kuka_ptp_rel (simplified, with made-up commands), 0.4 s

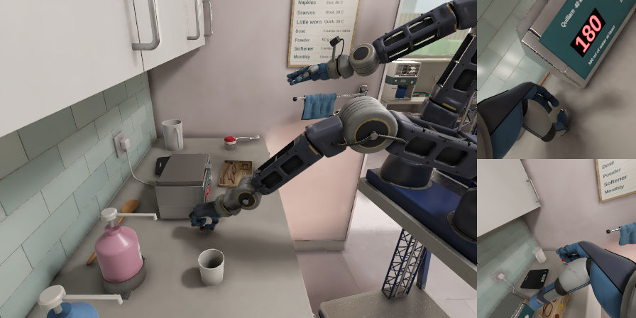R joints 39 -23 5 143 44 -15 44, 525 -363 415, 93 -10 -36, -14 -99 -8, 81, tips 13 -10 103, 18 89 104, 3 90 105, -11 90 102. L joints -17 66 6 70 -8 -7 0, 883 -151 20, 22 -11 -97, -87 42 -25, 8, tips 14 -25 91, 15 -54 92, 5 -36 62, -8 -34 55. Torso joints 627. Camera 912 493 562, -20 -88 -44, -98 22 0

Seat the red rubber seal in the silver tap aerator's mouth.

L: PTP_REL {A1 -0.10, A2 0.21, A3 -0.02, A4 -0.55, A5 0.04, A6 0.33, A7 0.02}
